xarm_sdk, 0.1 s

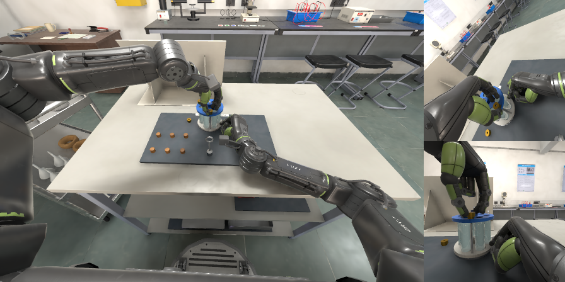R 548 -19 876, 62 54 -57, 78 -32 54, 0, tips 21 44 81, 17 51 125, 6 43 74, -10 41 66, -22 39 60. L 525 24 966, 7 -5 -100, -79 60 -9, 21, tips 15 -29 124, 23 -65 125, 6 -64 125, -10 -41 66, -21 -40 59. Base. Head 2 48. Camera 95 5 1275, 67 3 -74, 4 -100 0
right.set_servo_cartesian([547.6, -18.7, 875.6, 136.5, -38.2, 98.2])
right.set_gripper_position(0)
right.move_thumb(21.3, 44.3, 80.6)
right.move_index(16.7, 50.8, 125.3)
right.move_middle(6.1, 43.3, 74.0)
right.move_ring(-9.9, 40.6, 65.8)
right.move_little(-22.3, 38.6, 60.0)
left.set_servo_cartesian([524.8, 23.5, 966.1, -175.1, -0.1, -127.1])
left.set_gripper_position(185)
left.move_thumb(15.1, -28.9, 124.3)
left.move_index(23.3, -65.1, 124.9)
left.move_middle(6.0, -64.5, 125.1)
left.move_ring(-9.8, -40.6, 65.7)
left.move_little(-21.2, -39.6, 59.1)
base.move(0.0, 0.0, 0.0)
head.move(2.3, 48.0)

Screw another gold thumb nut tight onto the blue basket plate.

right.set_servo_cartesian([548.0, -18.0, 869.8, 137.4, -38.3, 97.6])
right.set_gripper_position(2)
right.move_thumb(21.2, 44.6, 80.5)
right.move_index(16.6, 51.1, 124.4)
right.move_middle(6.1, 43.3, 73.9)
right.move_ring(-10.0, 39.8, 66.3)
right.move_little(-22.2, 38.7, 60.6)
left.set_servo_cartesian([526.5, 22.8, 966.3, -175.2, -0.2, -104.8])
left.set_gripper_position(181)
left.move_thumb(15.2, -29.3, 124.3)
left.move_index(23.3, -65.0, 124.9)
left.move_middle(6.1, -64.4, 125.1)
left.move_ring(-9.9, -40.0, 65.7)
left.move_little(-20.9, -39.6, 59.1)
base.move(0.1, 0.0, 0.0)
